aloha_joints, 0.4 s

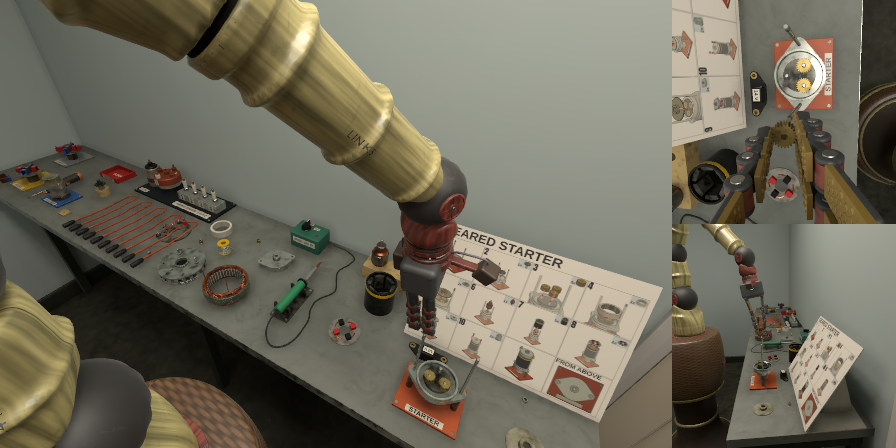R joints 32 -7 23 114 1 37 -125, 435 -252 245, 18 -10 -98, -98 -4 -18, 20. Torso joints 201. Base. Camera 40 -297 710, 69 41 -60, 52 -85 2
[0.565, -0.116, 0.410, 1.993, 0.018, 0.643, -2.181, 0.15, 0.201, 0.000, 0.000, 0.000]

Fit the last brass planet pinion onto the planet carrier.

[0.621, 0.160, 0.394, 1.756, -0.006, 0.821, -2.219, 0.07, 0.201, 0.000, 0.000, 0.000]
